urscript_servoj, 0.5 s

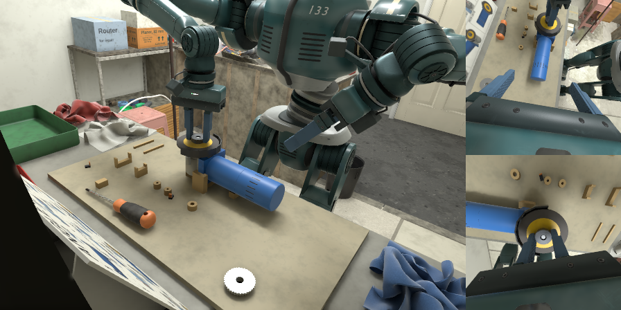R joints 105 25 -110 111 -82 72 60, 388 -60 124, 0 0 -100, 39 -92 0, 30. L joints 92 76 -88 118 -57 67 -53, 379 203 216, 0 -64 -76, -100 0 0, 110. Torso joints 428. Base. Camera 875 405 438, -71 -52 -47, -62 78 7
servoj([1.8300, 0.4346, -1.9249, 1.9408, -1.4320, 1.2639, 1.0448]) # right
rq_move(184) # right
servoj([1.6065, 1.3251, -1.5346, 2.0677, -0.9883, 1.1693, -0.9244]) # left
rq_move(0) # left
set_torso([0.428])
set_base([0.000, 0.000, 0.0000])

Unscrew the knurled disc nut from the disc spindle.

servoj([1.7917, 0.4475, -1.8820, 1.9381, -1.4563, 1.3026, -0.0406]) # right
rq_move(255) # right
servoj([1.6070, 1.3243, -1.5344, 2.0676, -0.9886, 1.1693, -0.9235]) # left
set_base([0.000, 0.000, -0.0003])
